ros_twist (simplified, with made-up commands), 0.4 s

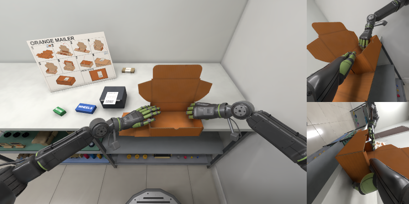R 485 -210 819, 54 9 -84, -1 100 10, 16, tips 15 31 125, 21 61 125, 4 63 125, -12 62 121, -28 63 110. L 432 33 804, 19 -50 -85, -48 70 -52, 27, tips 47 -106 75, 27 -143 97, 5 -153 102, -17 -145 98, -39 -123 85. Base. Head 0 47. Camera 100 -1 1338, 68 0 -73, 0 -100 0

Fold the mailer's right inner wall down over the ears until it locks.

right_twist: {linear: {x: 0.000, y: 0.001, z: -0.003}, angular: {x: 0.00, y: 0.00, z: 0.00}}
right_gripper: {position: 0.019}
right_thumb: {thumb_x: 0.000, thumb_y: 0.000, thumb_z: 0.000}
right_index: {index_x: -0.003, index_y: 0.005, index_z: -0.001}
right_middle: {middle_x: 0.000, middle_y: -0.009, middle_z: 0.000}
right_ring: {ring_x: 0.000, ring_y: 0.000, ring_z: 0.000}
right_little: {little_x: -0.001, little_y: -0.001, little_z: 0.000}
left_twist: {linear: {x: 0.001, y: -0.001, z: -0.001}, angular: {x: 0.00, y: 0.00, z: 0.00}}
left_gripper: {position: 0.029}
left_thumb: {thumb_x: 0.001, thumb_y: 0.001, thumb_z: -0.002}
left_index: {index_x: 0.000, index_y: 0.000, index_z: 0.000}
left_middle: {middle_x: 0.000, middle_y: 0.000, middle_z: 0.000}
left_ring: {ring_x: 0.002, ring_y: -0.001, ring_z: -0.003}
left_little: {little_x: 0.000, little_y: 0.000, little_z: 0.000}
cmd_vel: {linear: {x: 0.000, y: 0.000}, angular: {z: 0.000}}
head: {pan: 0.00, tilt: 0.00}
